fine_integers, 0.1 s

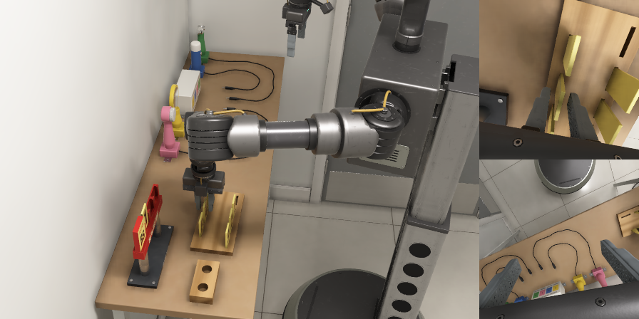R 361 -138 415, 0 0 -100, 0 100 0, 110. L 500 258 65, -1 1 -100, -98 -19 1, 25. Base. Camera 36 1358 1239, 24 -73 -64, -95 -33 2
36143,-13799,41473,6,-31406,-4,11000,50044,25791,6461,-24182,20051,152,2483,0,0,0

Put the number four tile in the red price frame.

36138,-13813,41482,5,-31409,-6,11000,49990,25747,6441,-24203,20065,24,0,11,0,1
